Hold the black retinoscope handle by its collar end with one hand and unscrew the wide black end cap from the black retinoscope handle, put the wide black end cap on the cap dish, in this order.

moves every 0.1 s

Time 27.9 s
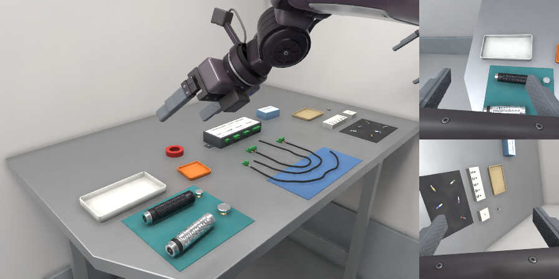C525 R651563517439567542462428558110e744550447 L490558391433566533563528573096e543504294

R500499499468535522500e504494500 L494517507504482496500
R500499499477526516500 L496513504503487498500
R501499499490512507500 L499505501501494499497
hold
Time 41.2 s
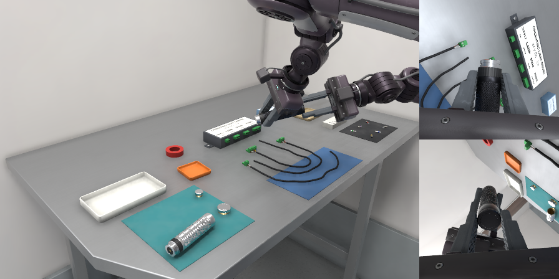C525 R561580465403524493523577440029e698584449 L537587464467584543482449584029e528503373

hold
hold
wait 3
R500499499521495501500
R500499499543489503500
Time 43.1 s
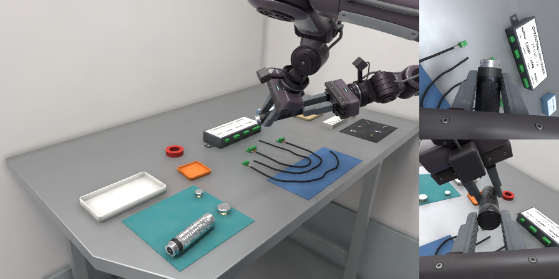C525 R561580465403524493485464592028e705565470 L537587464466584543482449584029e528503373

R501500499550487503500
R501500499550488503500e498486511
R501499499550488503500
R501499499550487503500
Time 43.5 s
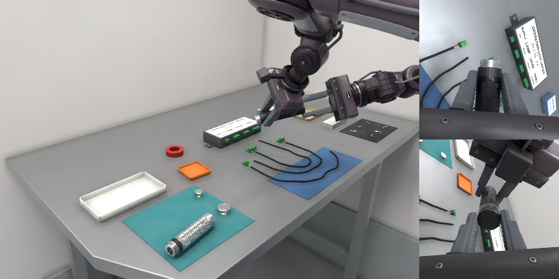C525 R561580465403524494475411538028e705559475 L538587464466584543482449584029e528503373

R502499499550487503500
R502500499550488503500
R502499499550488503500
R502499499550487503500
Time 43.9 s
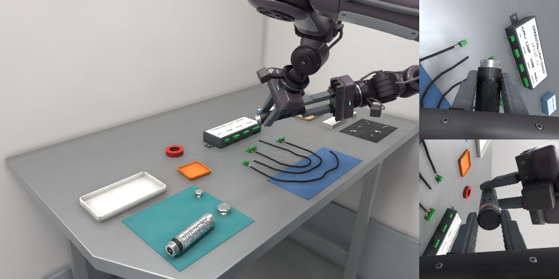C525 R562580465403524494480410461028e704555478 L538587464467584543482449584029e528503373

R502499499551487503500
R502499499551487503500
R502499499550487503500
R502499499550487503500e497488507
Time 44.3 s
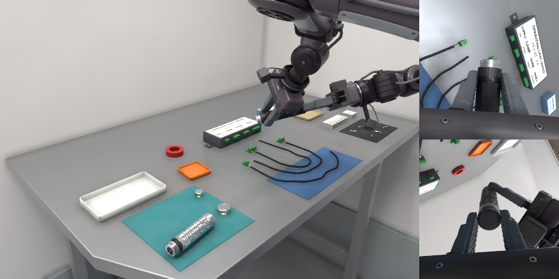C525 R562580465403524494495455411028e704551480 L538587464467584544482449584029e528503373

R502499499550487503500
R502499499550487503500
R503499499550487503500
R503499499550487503500
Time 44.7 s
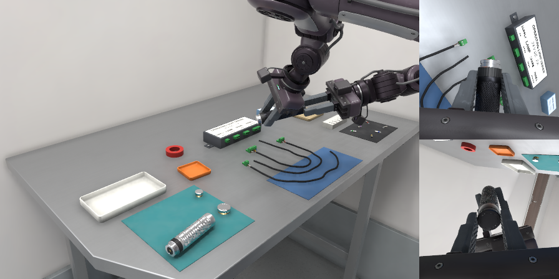C525 R562579465403524493516539409028e703546482 L538587464467584544482449584029e528503373

R503499499549487504500
R503499499546488503500
R502499499529493502500
Re498496502
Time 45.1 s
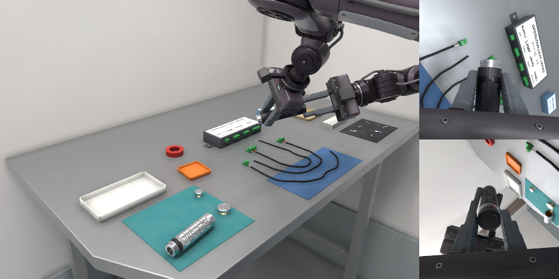C525 R562579465403524493523580445028e702543484 L538587464467584544482449584029e528503373

hold
R502499499500500500500
hold
R503499499500500500512
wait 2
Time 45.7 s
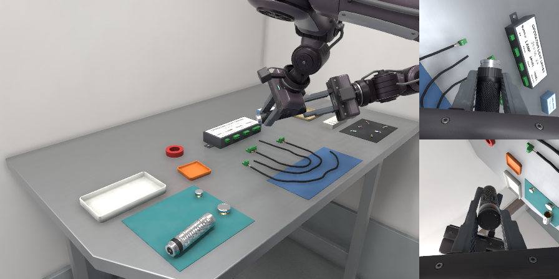C525 R562579465403524493524581446028e701542484 L538587464467584544482449584029e528503373

hold
hold
hold
R500499499496501500500
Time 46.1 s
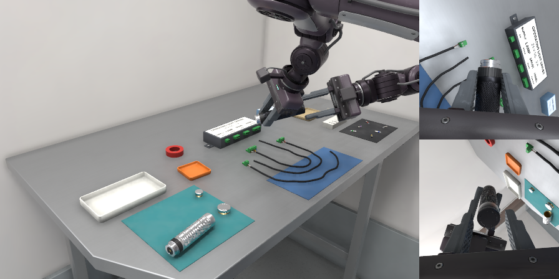C525 R563579465403524493524580445040e702542484 L537587464467584543482449584029e528503372

R500500499478505498500
R500500498460510497500
R499499499452513497500
R499499499450513497500
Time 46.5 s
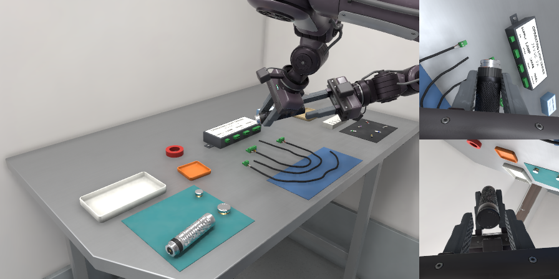C525 R562580465403524494516542411040e703546483 L537587464467584543482449584029e528503372

R500499499450512497500
R500499499450512497500
R500499499449513497500e499507497
R500500499450513496500
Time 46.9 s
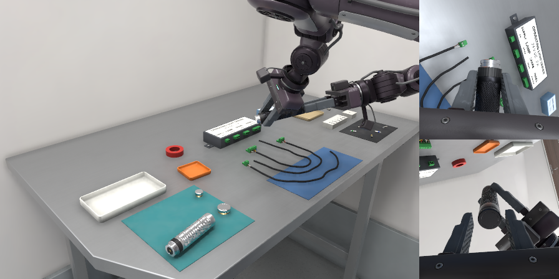C525 R562580465403524493498466406040e703550481 L538587464467584543482449584029e528503372

R500500499450513496500
R500499499450513497500
R500499498450513497500
R500499499450513497500
